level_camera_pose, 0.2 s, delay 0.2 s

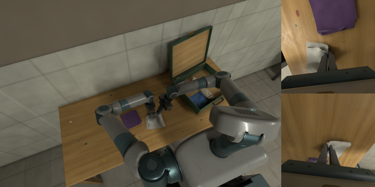R 104 1109 527, -31 94 -15, 35 -3 -94, 10. L 35 1152 510, 7 99 -16, -33 17 93, 6. Base. Camera 1168, -3 84 54, 100 4 0
R526777382469594485535497406010 L509788378507599484467517593006 B500500500

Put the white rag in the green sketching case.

R526777382469594486535497406008 L509787377507599485467517593004
